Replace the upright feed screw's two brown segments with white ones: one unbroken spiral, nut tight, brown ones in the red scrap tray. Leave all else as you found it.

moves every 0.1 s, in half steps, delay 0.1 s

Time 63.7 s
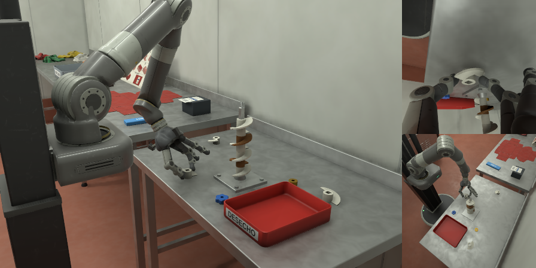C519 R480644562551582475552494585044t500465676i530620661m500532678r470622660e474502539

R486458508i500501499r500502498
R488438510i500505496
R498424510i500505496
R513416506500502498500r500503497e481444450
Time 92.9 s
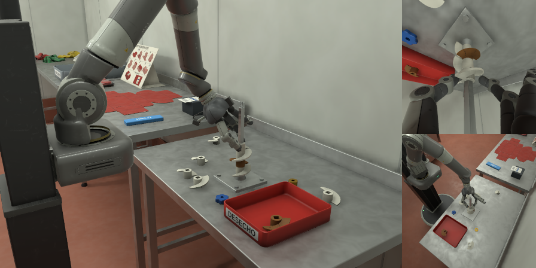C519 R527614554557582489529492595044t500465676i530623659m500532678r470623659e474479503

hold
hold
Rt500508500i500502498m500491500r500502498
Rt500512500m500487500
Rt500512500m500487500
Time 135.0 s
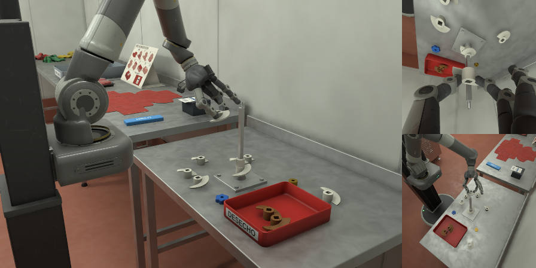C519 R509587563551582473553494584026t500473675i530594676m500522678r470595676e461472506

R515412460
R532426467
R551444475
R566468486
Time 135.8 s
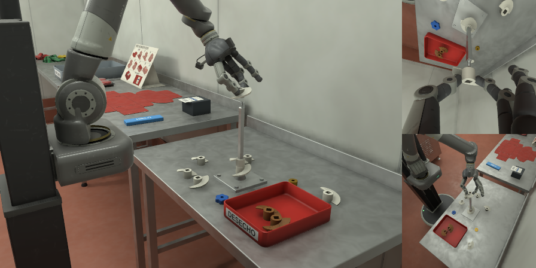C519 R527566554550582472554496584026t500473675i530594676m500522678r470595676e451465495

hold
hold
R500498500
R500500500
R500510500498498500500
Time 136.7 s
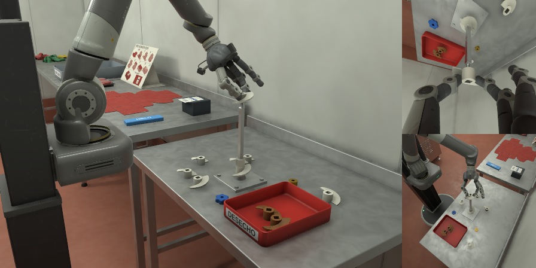C519 R528571554551581471553496585026t500473675i530594676m500522678r470595676e454466496

R500542500
R500554498e533518510
R500568500e542524514
R502578500e545528521
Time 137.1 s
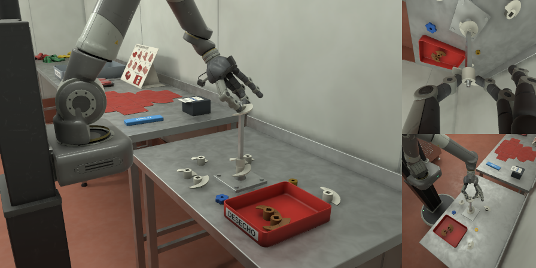C519 R528582554551581471553497585026t500473675i530594676m500522678r470595676e460469499

R500582500e544532524
R500584500e546536527
R500586500
R500586500
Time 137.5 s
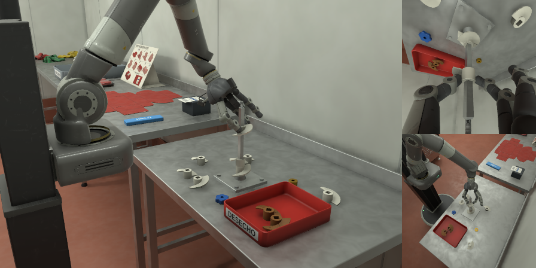C519 R528601554551581471553497584026t500473675i530594676m500522678r470595676e470477504

R500582500
R500566500
R500550500
R498534500
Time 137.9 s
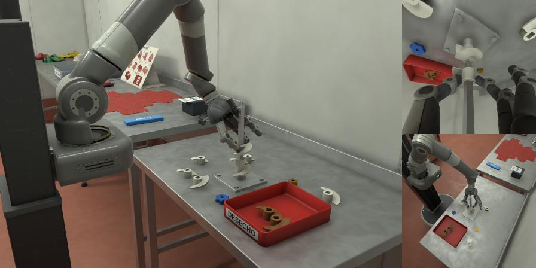C519 R528618554551581471553497585026t500473675i530594676m500522678r470595676e479485511

R500520500
R500508500
hold
hold
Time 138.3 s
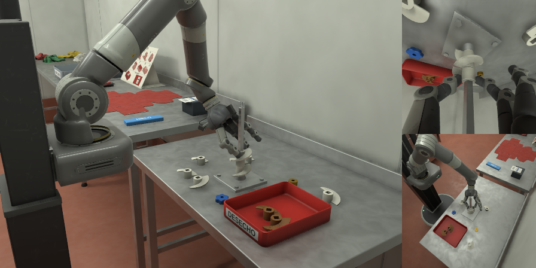C519 R528622554551581471553496585026t500473675i530594676m500522678r470595676e481489513

R500500500t500508498m500488497
Rt500499500m500499500
Rt500498500m500501500
Rt500497500m500502500
Rt500497500m500503500
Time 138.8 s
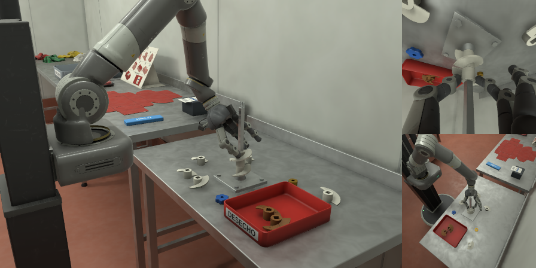C519 R528622554551581471553496585029t500472676i530594676m500524678r470595676e481489513

Rt500493500i500509496m500508500r500508496
Rt500494500i500519490r500517491
Rt500497500i500520489r500523486
Rt500499500i500516489r500519487
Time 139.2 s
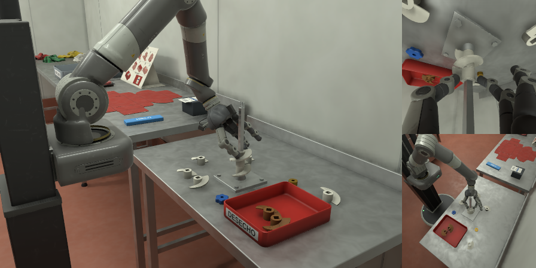C519 R528622554551581471553496585041t500466676i530602673m500530678r470602673e481489513

Ri500512491r500512491
R498496502i500509492r500508493
R493488505i500507494e497496495
R484472511r500503497e489488494
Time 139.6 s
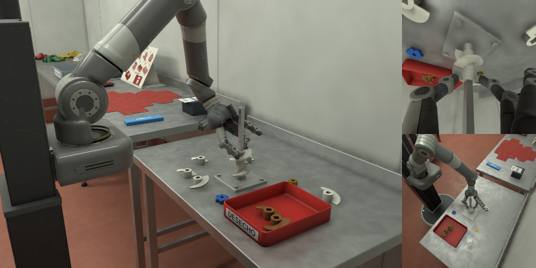C519 R528621554551581471553496585044t500465676i530622660m500532678r470621660e481488513

R475456516
R473456527500498500500
R481468539500496500500i500505496
R496494552500492500500
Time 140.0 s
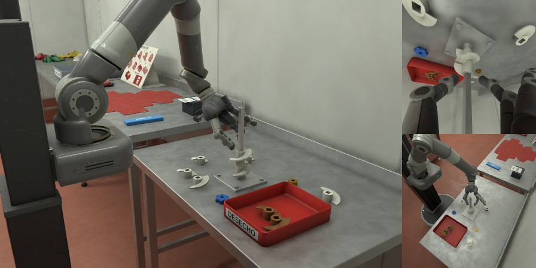C519 R523613558552581472552496585044t500465676i530621661m500532678r470624657e476484512

R511522561502488500500
R524542568502484498500i500501499
R531552573502482498500
R531556575504482501500e534558539
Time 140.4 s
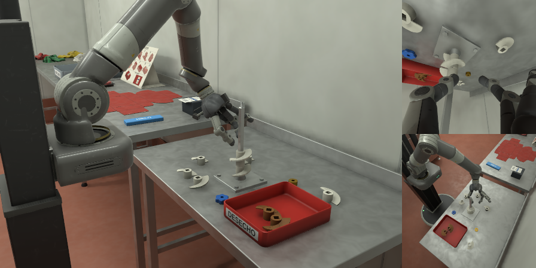C519 R525617571554581477545495589044t500465676i530625657m500532678r470624657e478490519

R533558573504480501500e532560534
R532554567504482499500e524556533
R526546560504484499500e519550530
R520534546504488499500
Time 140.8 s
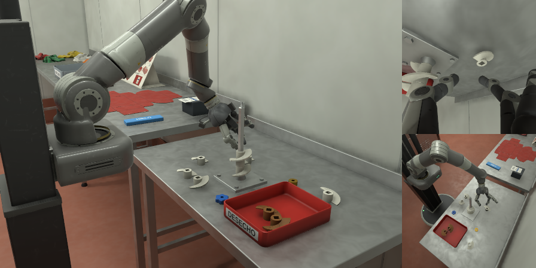C519 R532629588556582486533494594044t500465676i530625657m500532678r470624657e485503528

R513522529502492498500
R507512516502494500500
hold
hold
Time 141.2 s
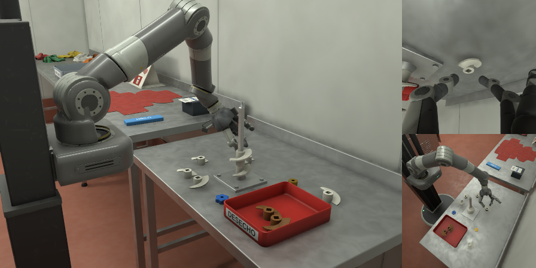C519 R535635595557582490526493596044t500465676i530625657m500532678r470624657e487509532

hold
hold
R504508499
R509520498500498500500
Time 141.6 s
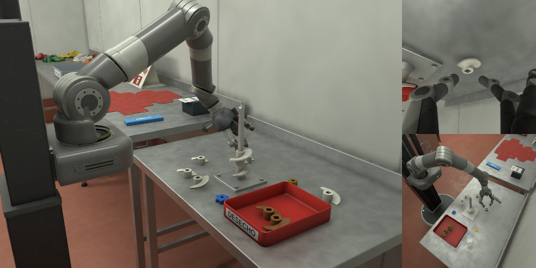C519 R535635595557582491526492596044t500465676i530625657m500532678r470624657e487509531

R513534496
R515540495
R513534496
R509522498
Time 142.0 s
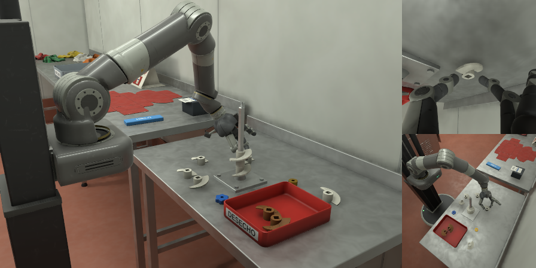C519 R538641594557582491525493596044t500465676i530625657m500532678r470624657e489514533

R504510499
hold
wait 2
Rt500509500m500491500
Rt500512500m500487500
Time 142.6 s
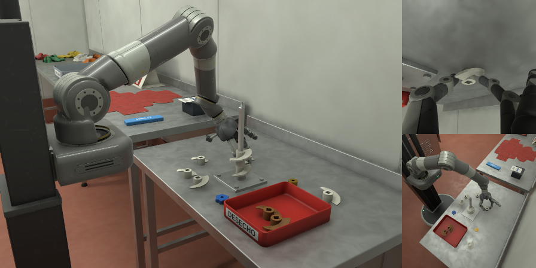C519 R539644594557582492525492596044t500465676i530625657m500532678r470624657e490516533

Rt500512500m500487500
Rt500505500m500498499
Rt500505498i500497502m500491496r500498502
Rt500510496i500494505m500481492r500493506
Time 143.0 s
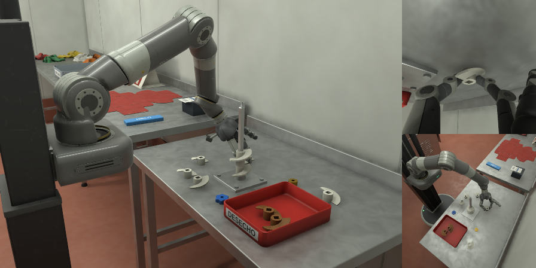C519 R539644594557582492525492596028t500473677i530625657m500525679r470624657e490516533

Rt500514494i500493506m500475490
Ri500492506m500477491r500492506
R500494500t500515494i500492506m500476491r500492506
R500484500i500492506r500492506
